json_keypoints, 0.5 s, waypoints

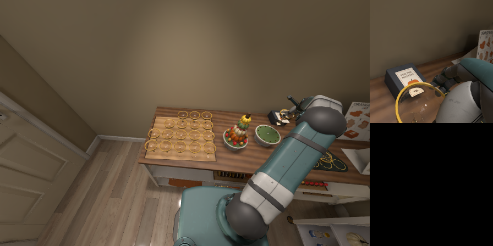R 657 -452 256, 27 15 -95, 47 -88 0, 73, tips 15 3 125, 21 92 125, 3 90 125. Base. Camera 17 180 858, 63 6 -77, 10 -100 0
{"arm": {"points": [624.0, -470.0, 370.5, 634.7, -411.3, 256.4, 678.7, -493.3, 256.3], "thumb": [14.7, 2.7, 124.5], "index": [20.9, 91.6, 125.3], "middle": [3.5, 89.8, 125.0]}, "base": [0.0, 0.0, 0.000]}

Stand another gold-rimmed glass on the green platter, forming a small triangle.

{"arm": {"points": [515.2, -605.1, 349.9, 540.9, -557.5, 235.8, 561.1, -632.9, 235.6], "thumb": [16.7, 21.7, 123.5], "index": [20.3, 78.1, 125.5], "middle": [3.8, 84.1, 124.4]}}
